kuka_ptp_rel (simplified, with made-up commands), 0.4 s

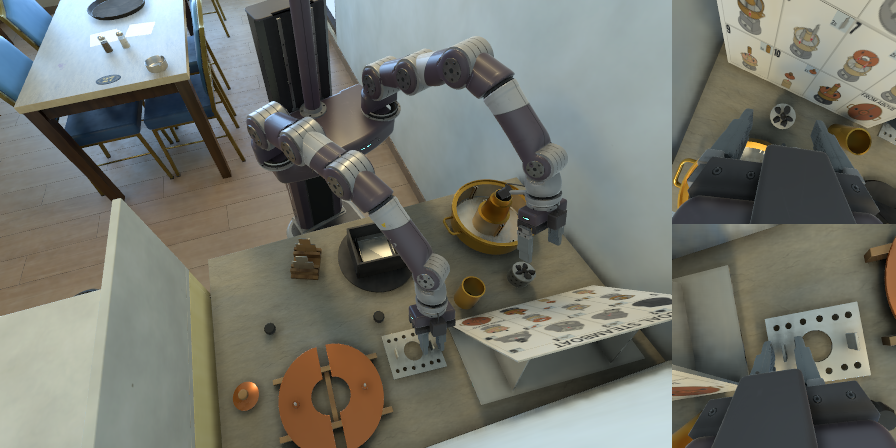R joints -11 75 1 45 -24 36 47, 717 -116 23, 45 -16 -88, -33 -94 0, 30. L joints 3 58 -13 74 5 34 -9, 691 210 158, 46 -2 -89, -6 -100 0, 84. Torso joints 643. Base. Camera 795 -389 877, -50 26 -83, 52 85 -5

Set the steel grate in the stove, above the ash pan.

R: PTP_REL {A1 0.10, A2 -0.21, A3 0.22, A4 0.29, A5 -0.08, A6 -0.68, A7 0.25}
R: GRIP(2.7)
L: PTP_REL {A1 0.00, A2 0.03, A3 -0.01, A4 -0.05, A5 -0.01, A6 0.03, A7 0.01}
